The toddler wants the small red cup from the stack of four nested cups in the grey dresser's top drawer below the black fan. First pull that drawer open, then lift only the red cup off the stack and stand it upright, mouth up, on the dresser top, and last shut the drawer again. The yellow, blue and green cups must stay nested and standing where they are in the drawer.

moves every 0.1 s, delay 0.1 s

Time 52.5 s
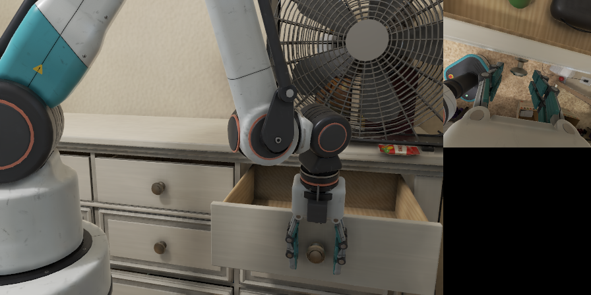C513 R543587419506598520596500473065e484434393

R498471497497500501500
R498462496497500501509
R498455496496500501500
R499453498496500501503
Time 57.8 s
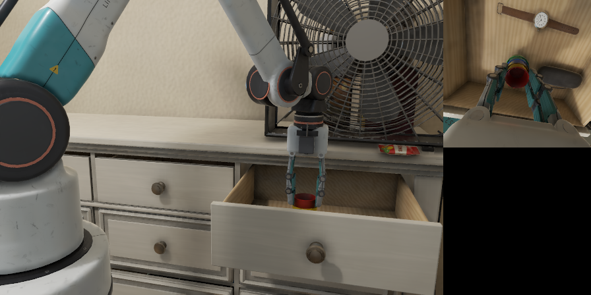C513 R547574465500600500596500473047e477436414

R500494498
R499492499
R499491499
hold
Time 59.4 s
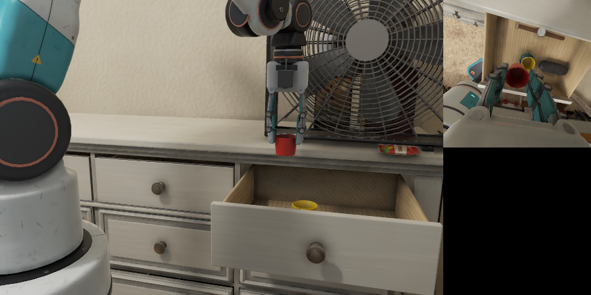C513 R534539471501600500596499473047e455423402

R463491533
R464496534
R464497534
R464498535
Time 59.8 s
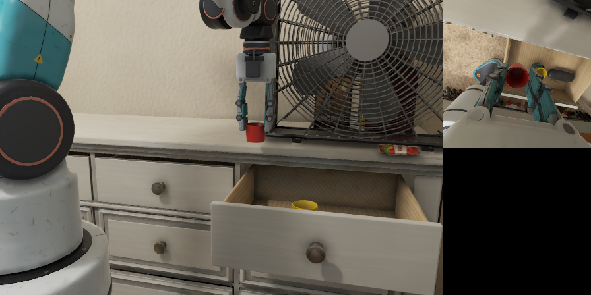C513 R516535488501600499596499473047e448422404

R467498537
R471498540
R477499543
R482499546
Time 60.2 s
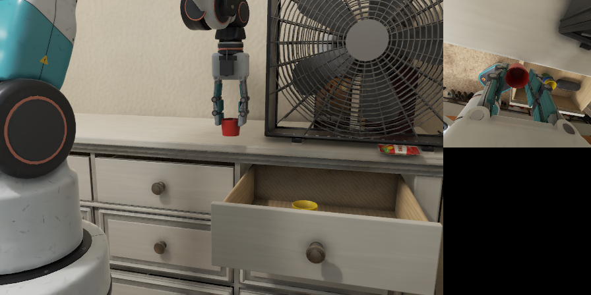C513 R504535504501600499596499473047e448423410

R489499548
R493500548
R496503545
R497506540
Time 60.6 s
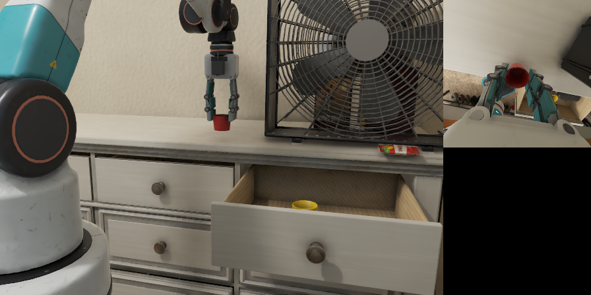C513 R500536529500600499596499473047e451431427

R498511527
R500515512
R500512502
R500506499501500500525
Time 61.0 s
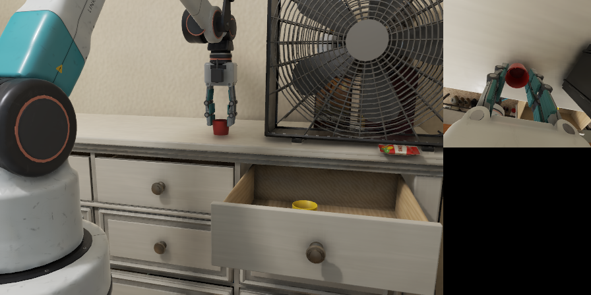C513 R500542537500600500596500473047e453436434

R499501499
R499499499
hold
hold
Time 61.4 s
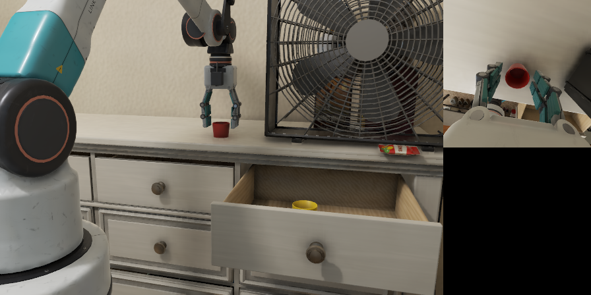C513 R499543537500600500596500473072e453436434

hold
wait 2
R500490498
R500482495
R500479480
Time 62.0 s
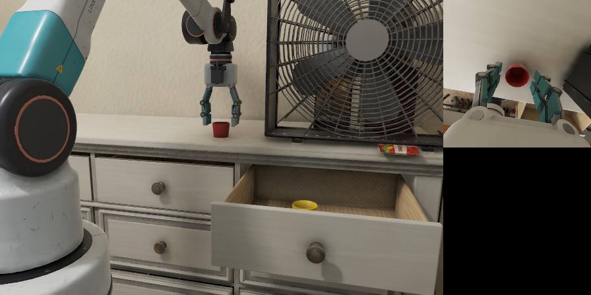C513 R500539536500600500596500473072e453435433

R501482465
R502489453
R504496447
R507500446
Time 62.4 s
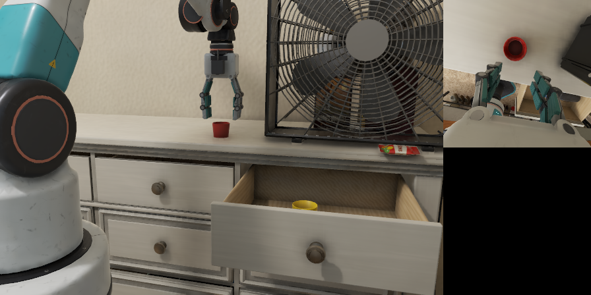C513 R500535517500600501596500473072e449426418

R512501447
R522502451
R529503455499500500496
R531504455500501500500
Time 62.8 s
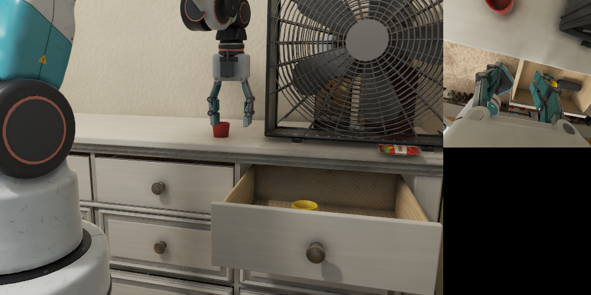C513 R509536495500600501596500473072e448422407

R528505453501501499485
R520507450501500499500
R512508448502500499486
R508509446503500498500
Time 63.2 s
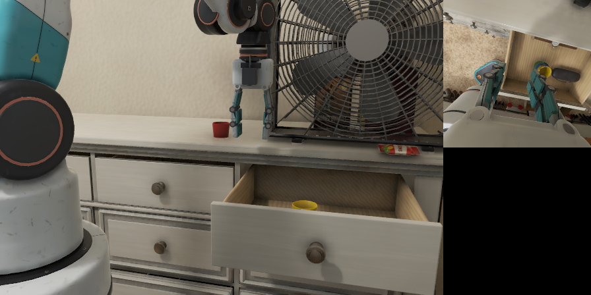C513 R518539477500600503596501472054e447420400

R507510446503500498488
R507509447503500498500
R507509447503500499488
R506510446503500499500
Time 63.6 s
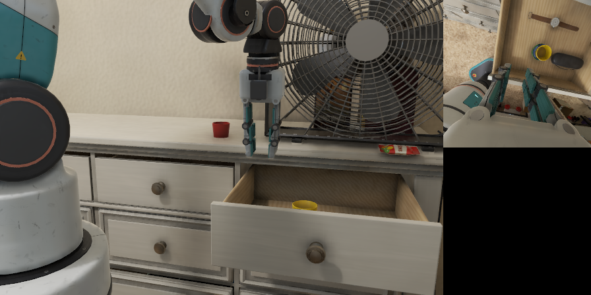C513 R521544453502600509596500473031e442418389

R506511446503500498487
R507514449503500498500
R509521453503500499495
R512533464504500498500
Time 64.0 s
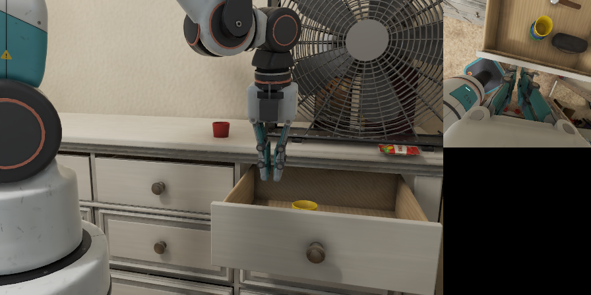C513 R523551430504599516596500473007e438417383

R513542477505500498495
R512545490505500498500
R510543499504500498500
R507533502503500499500
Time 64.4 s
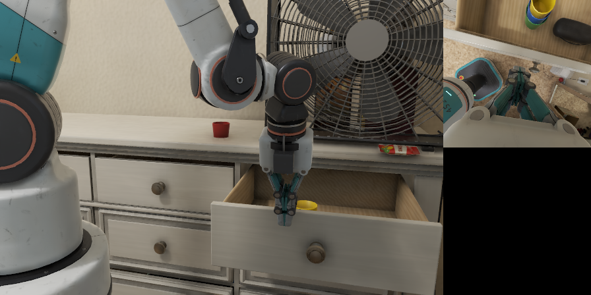C513 R529573422507597525596500473000e463423389

R504520502502500500500
R501509500
hold
hold
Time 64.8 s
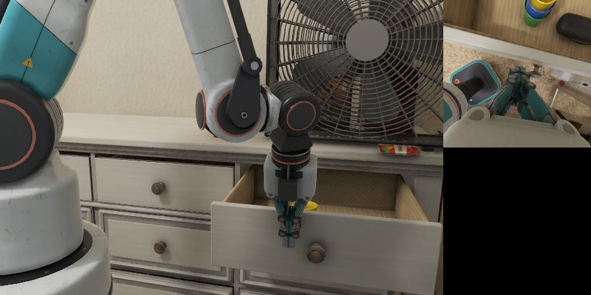C513 R531579423507596527596500473000e471427391

hold
hold
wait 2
R500499501
hold
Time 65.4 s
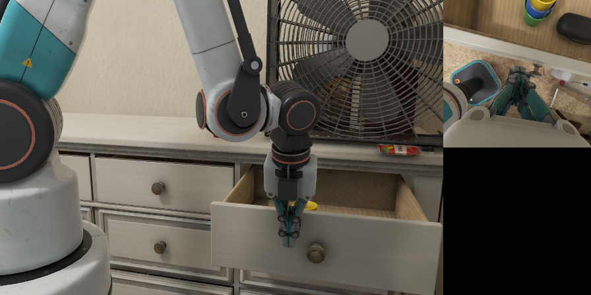C513 R531578423507596526596500473000e471427391

hold
hold
R499498502
R500498506
R501498510
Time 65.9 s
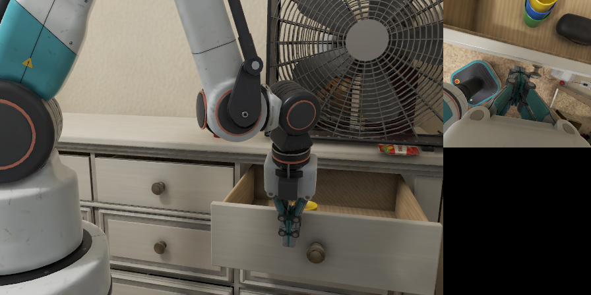C513 R531578423507596526596500473000e471427391

R502499512501500499500
R504500517503500499500
R506500523505500499500
R509500532507500498500
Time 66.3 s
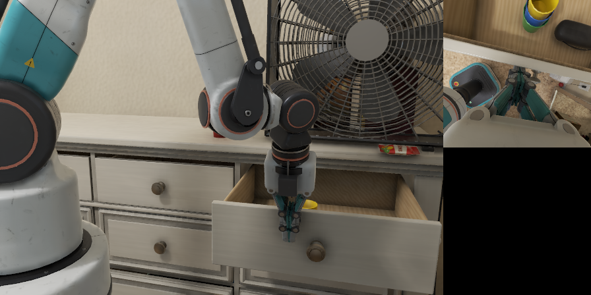C513 R532578429508596528596500473000e472427393

R511501539508500498500
R511501543508500498500
R511501544509500498500
R512501544509500497500
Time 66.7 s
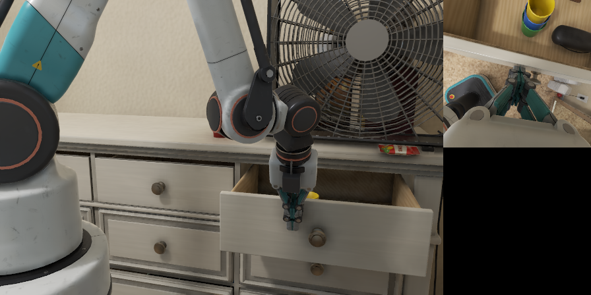C513 R538579448511591539596500473000e478432401

R512501544509500497500
R511500544509500498500
R511500544509500498500
R511500543509500497500
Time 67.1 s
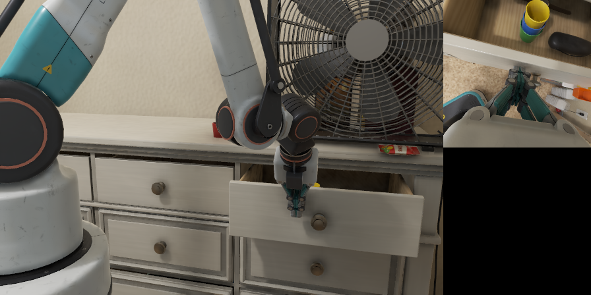C513 R543580465514586550596500472000e481436407

R511500542509500497500
R510500537508500498500
R508500531507500499500
R506500522505500499500
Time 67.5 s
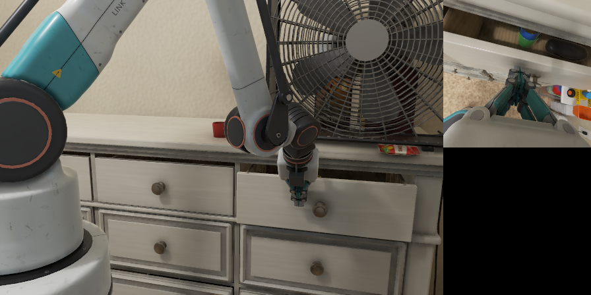C513 R548581484518578560596500472000e486442414

R504499515503500499500
R502499509
R501499505
R501499503
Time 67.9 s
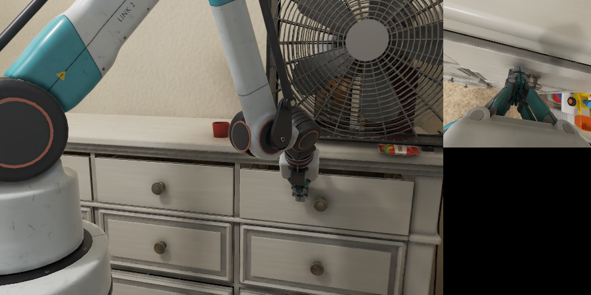C513 R550582492519575564596500472000e488445418

R501499503
R501499503
R500499503
hold
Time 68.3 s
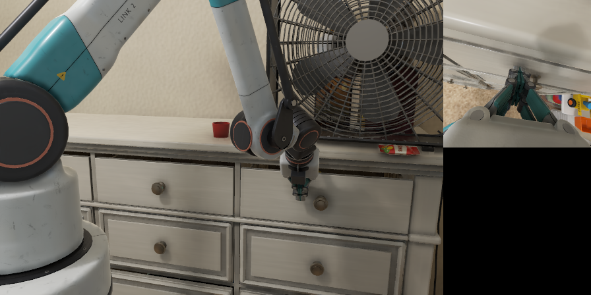C513 R551582494519575564596500472000e487445419

R500499501
hold
hold
R498497494501500500510
R496494486501500500540
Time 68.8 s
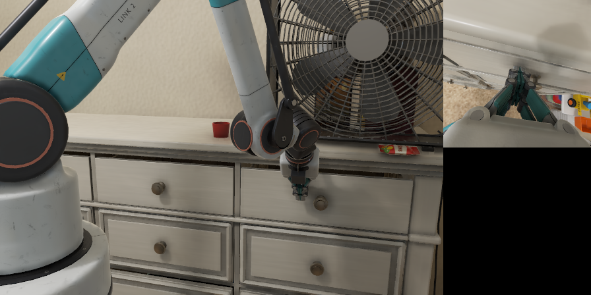C513 R551581494519574564596500472000e487445419

R493488474500500500540
R490483466500500500540
R490479463500500500540
R491477467500500500540
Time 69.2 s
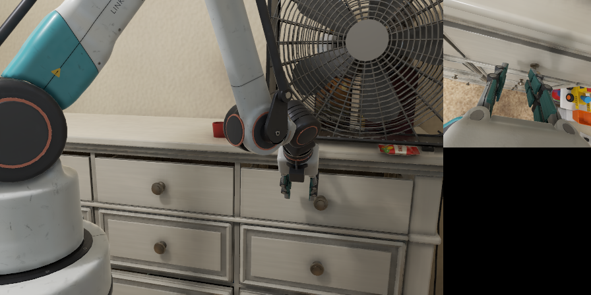C513 R547575480519574564596500472059e483438410

R493481476500499500540
R496487484500500500538
R498494492
hold
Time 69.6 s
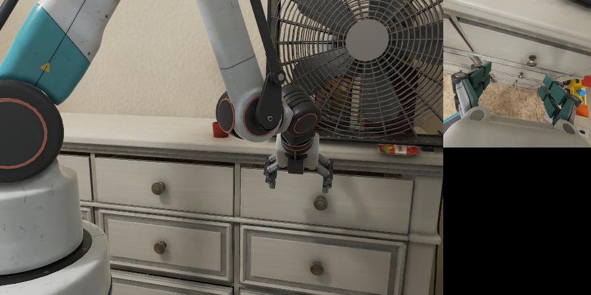C513 R545569473518574564596500472117e478433404

hold
hold
hold
hold
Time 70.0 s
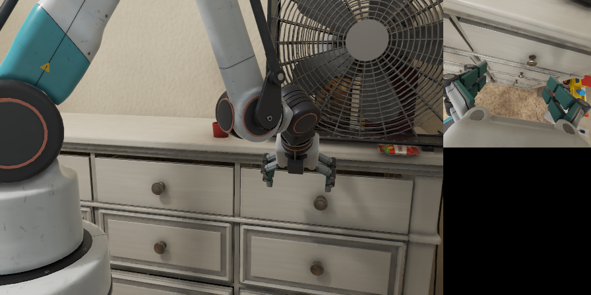C513 R545569473518574564596500472120e478433404

R500498499
hold
hold
hold
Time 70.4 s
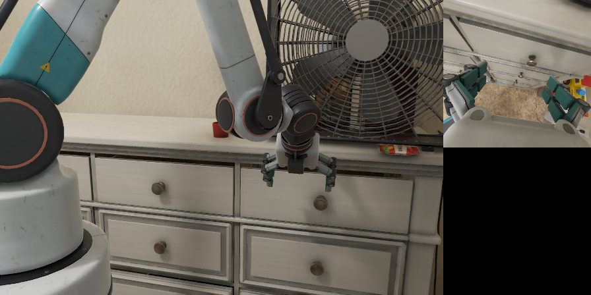C513 R545569473518574564596500472120e478433404

done
